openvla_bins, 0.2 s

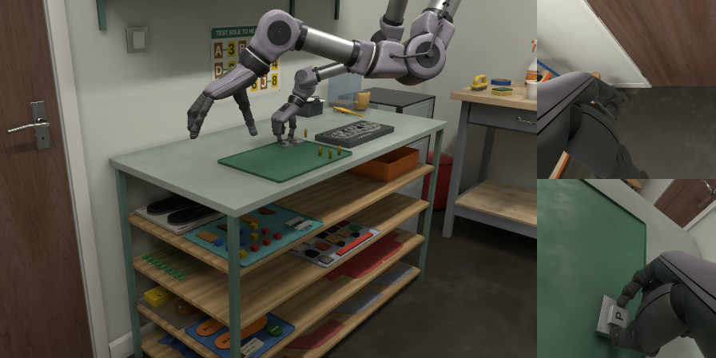R 60 -147 1848, -1 94 35, -82 19 -54, 14, tips 15 26 125, 22 66 125, 5 44 74, -11 40 66, -27 38 59. L -90 -99 993, -1 94 35, 100 -1 5, 96, tips 15 12 123, 26 -105 124, 5 -106 125, -16 -106 122, -40 -102 103. Base. Camera 1389, 1 -94 -35

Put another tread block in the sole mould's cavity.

128 128 128 128 128 128 17 128 133 128 127 125 128 128 128 128 128 128 128 128 128 128 128 128 128 128 128 128 255 128 128 128 128 128 128 128 128 128 128 128 128 128 128 128 128 128 128
